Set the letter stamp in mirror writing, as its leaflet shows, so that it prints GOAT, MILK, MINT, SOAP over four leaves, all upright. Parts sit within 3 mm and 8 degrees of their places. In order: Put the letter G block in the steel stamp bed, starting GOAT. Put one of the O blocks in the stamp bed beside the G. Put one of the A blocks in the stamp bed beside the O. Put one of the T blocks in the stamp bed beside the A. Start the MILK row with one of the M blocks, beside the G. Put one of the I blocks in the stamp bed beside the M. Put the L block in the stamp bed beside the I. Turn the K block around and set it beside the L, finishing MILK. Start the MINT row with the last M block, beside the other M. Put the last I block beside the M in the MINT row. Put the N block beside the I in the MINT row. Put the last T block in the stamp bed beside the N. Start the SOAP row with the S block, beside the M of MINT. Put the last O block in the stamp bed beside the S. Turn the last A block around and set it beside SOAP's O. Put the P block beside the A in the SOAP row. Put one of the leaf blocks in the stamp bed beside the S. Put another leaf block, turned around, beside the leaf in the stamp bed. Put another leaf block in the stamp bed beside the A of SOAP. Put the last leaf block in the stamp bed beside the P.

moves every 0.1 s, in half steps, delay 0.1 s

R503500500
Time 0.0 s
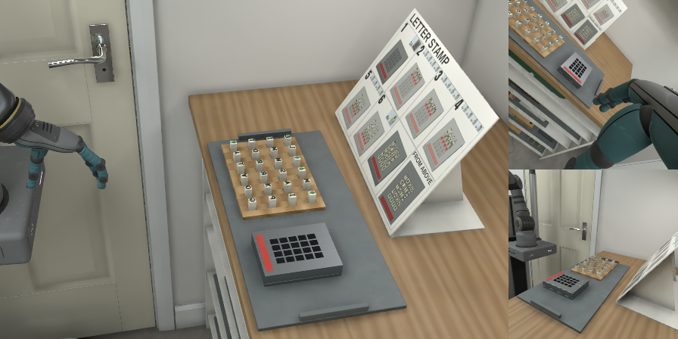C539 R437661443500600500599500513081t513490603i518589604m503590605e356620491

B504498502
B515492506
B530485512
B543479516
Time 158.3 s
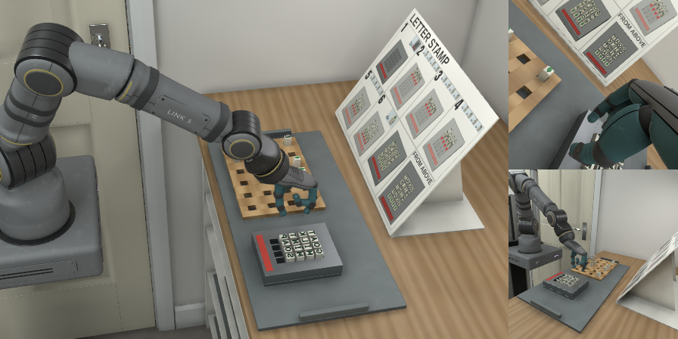C539 R528709487499600500598501519019t513518605i512561605m506537562e435628473

R547522601
R534522578
R523518555499498499500
R513512532
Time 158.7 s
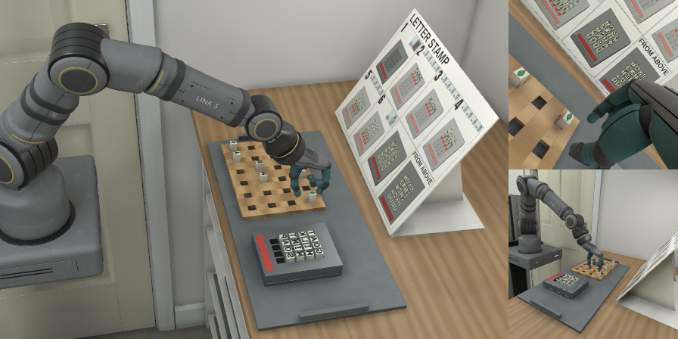C539 R535712503500600501598500521019t513518605i512561605m506537562e442631479

hold
hold
hold
hold
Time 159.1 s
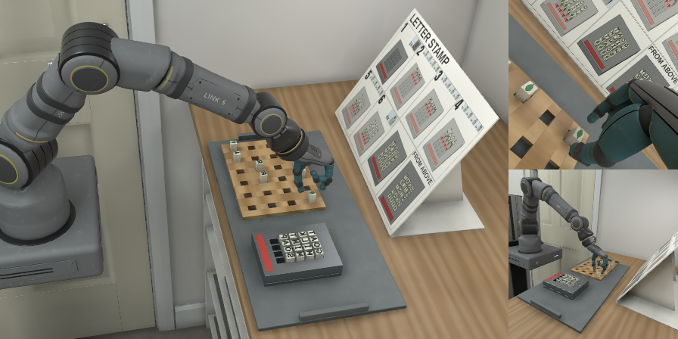C539 R536714506500600500598500521019t513518605i512561605m506537562e443632480

R501508499t500505500i500495500
R503516500
R503520500t500505500i500495500
R503518500t500505500i501495500
R501512499t500504500i501495500
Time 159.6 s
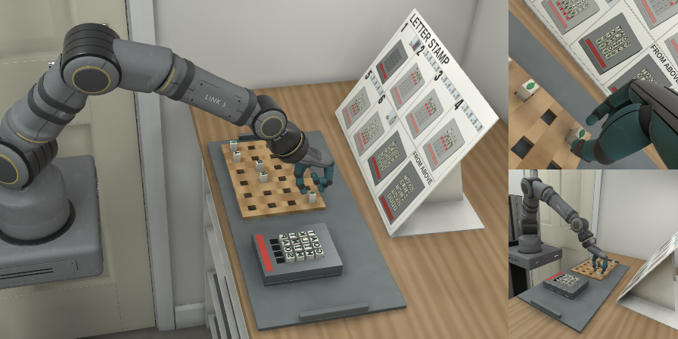C539 R536716506500600500598500521012t513522605i512556605m506537562e444632480

Rt500504500i501495500
Rt500504500i500495500
Rt500505500i500495500
Rt500503500
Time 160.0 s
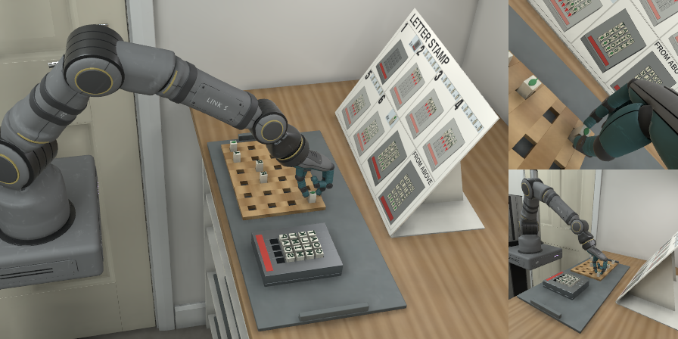C539 R536717505500600500598500521005t513527605i513551606m506537562e445633480

R500498500t500504499i501496499
R500488500t500508497i501492497m500500498
R499474499t501511496i502489496m500500497
R497454491
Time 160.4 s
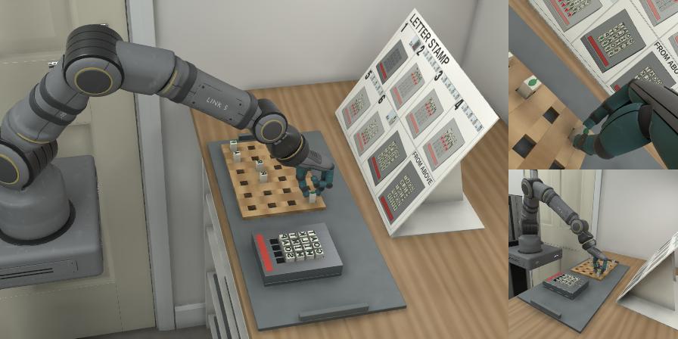C539 R536716505500600500598500521003t513527605i513549606m506537561e444632480

R494442481t501512496i502489496m500500497
R487448463
R479460445m500500497
R471472418
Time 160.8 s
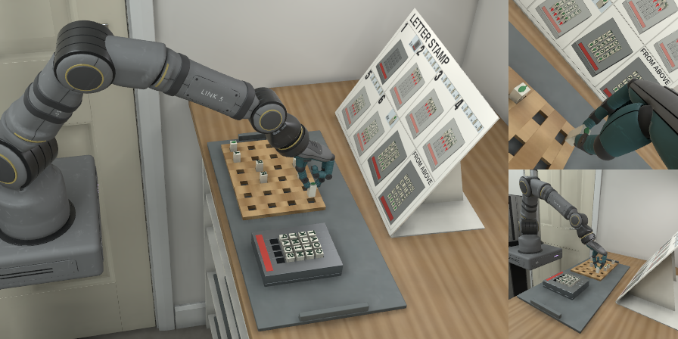C539 R535708502500600500598500521003t513528604i514549605m506537558e439629478

R463478398501502501500
R456482382t501511497m500500498
R455488378e447490446
R454494377500502500500e450496446
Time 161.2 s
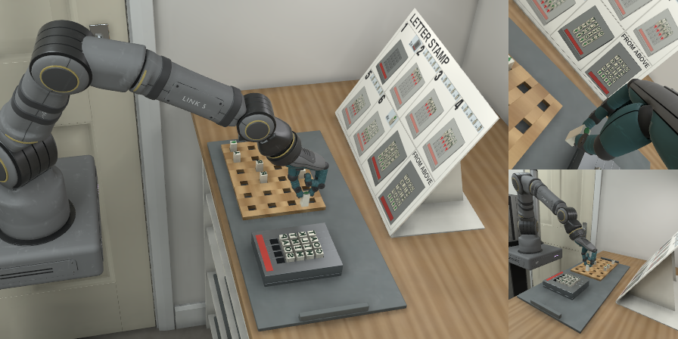C539 R530705487500600501598500520003t513528604i514549605m506537555e432627471

R455500378500502500500m500500498e452500446
R456506388
R463508401500502500500
R472508425
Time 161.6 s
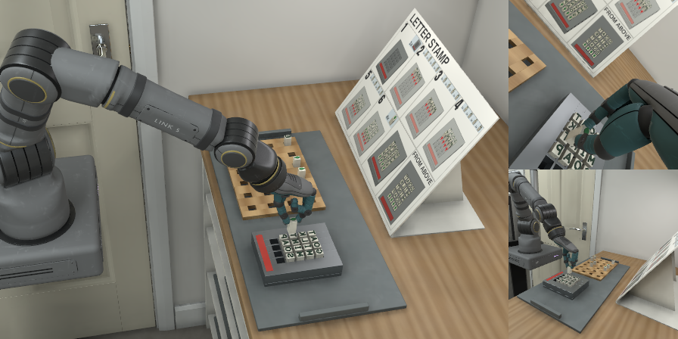C539 R524705470500600500598500520003t513528604i514549605m506537554e427627465

R481508447
R490514468
R495520486
R499520496
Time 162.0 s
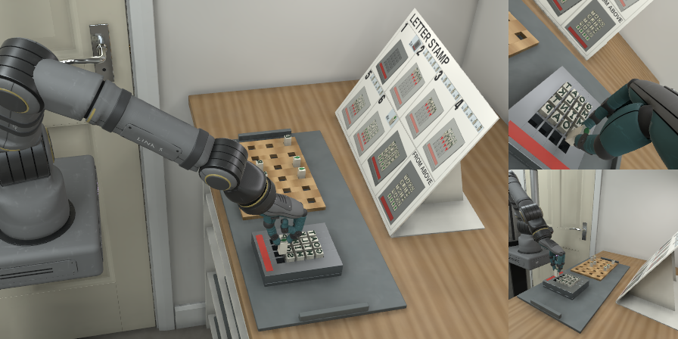C539 R520707460500600501598499519003t513528604i514549605m506537553e423628460

hold
R500506500
hold
hold
